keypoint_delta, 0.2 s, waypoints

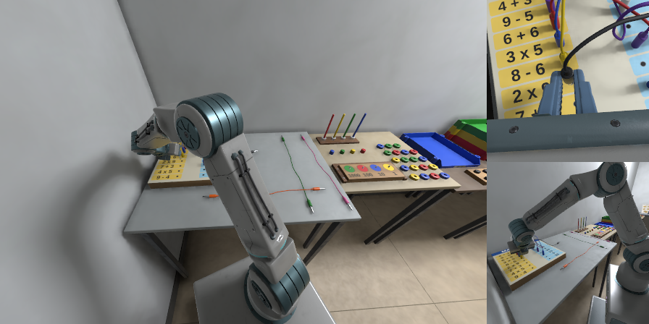R -308 479 578, 7 74 67, 99 0 -10, 13. Base. Head -23 43. Camera 587, 0 68 73, 100 0 0

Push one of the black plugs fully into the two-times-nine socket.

R500504504514500499489500502 B500500500 E501500
